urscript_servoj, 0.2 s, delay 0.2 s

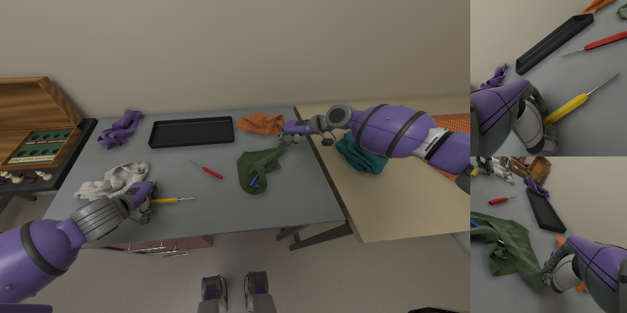R joints 79 58 -78 84 103 -37 -43, 531 -245 847, 4 6 -100, 61 79 7, 0, tips 17 46 121, 23 56 126, 6 51 123, -10 43 56. L joints 13 65 -33 127 10 -55 63, 355 260 799, 0 0 -100, -100 0 0, 16, tips 17 -25 107, 17 -69 108, 6 -43 74, -10 -40 66. Torso joints 465. Base. Head -5 55. Camera 142 -6 1342, 57 -5 -82, -9 -100 0
servoj([1.3730, 1.0142, -1.3676, 1.4601, 1.7927, -0.6419, -0.7580]) # right
rq_move(255) # right
set_thumb([0.017, 0.046, 0.121]) # right
set_index([0.023, 0.056, 0.126]) # right
set_middle([0.006, 0.051, 0.123]) # right
set_ring([-0.010, 0.043, 0.056]) # right
servoj([0.2198, 1.1313, -0.5699, 2.2202, 0.1669, -0.9563, 1.1047]) # left
rq_move(212) # left
set_thumb([0.017, -0.025, 0.107]) # left
set_index([0.017, -0.069, 0.108]) # left
set_middle([0.006, -0.043, 0.074]) # left
set_ring([-0.010, -0.040, 0.066]) # left
set_torso([0.465])
set_base([0.000, 0.000, 0.0000])
set_head([-0.0859, 0.9582])

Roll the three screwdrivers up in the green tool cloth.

set_thumb([0.018, 0.064, 0.112]) # right
set_index([0.020, 0.041, 0.120]) # right
set_middle([0.005, 0.044, 0.119]) # right
servoj([0.2334, 1.1904, -0.5271, 2.3257, 0.2351, -1.0405, 1.1233]) # left
rq_move(223) # left
set_thumb([0.017, -0.028, 0.106]) # left
set_index([0.017, -0.066, 0.106]) # left
set_middle([0.006, -0.043, 0.073]) # left
set_ring([-0.010, -0.040, 0.065]) # left
